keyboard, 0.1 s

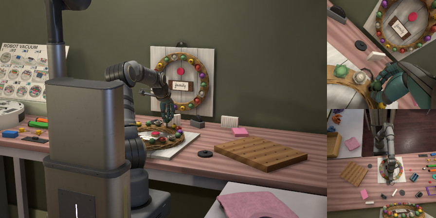R 14 527 1882, 0 100 0, 51 0 86, 26, tips 12 19 104, 21 57 106, 6 57 105. Base. Camera 1381, 0 25 97, 100 0 0

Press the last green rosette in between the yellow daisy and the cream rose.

> f6 x15
